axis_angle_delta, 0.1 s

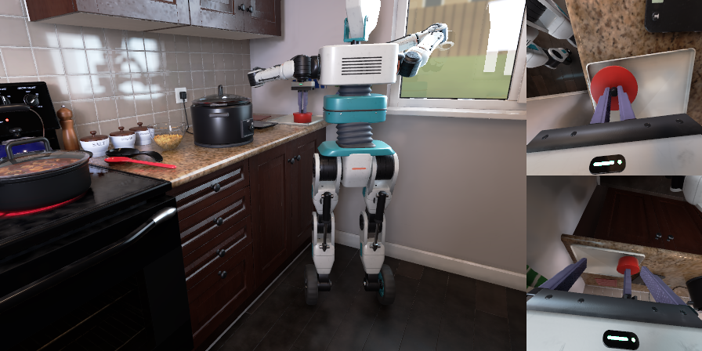R 367 -8 1085, 32 56 -77, -87 50 0, 128. L 403 213 987, 0 0 -100, 50 87 0, 16. Base. Camera -1555 357 1226, 95 5 -31, 4 -100 -3

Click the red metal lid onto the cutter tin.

right position: 0.0 0.0 0.0
left position: 0.6 1.2 0.4; rotation: -0.56 0.06 0.83 0.1; gripper: 0.0
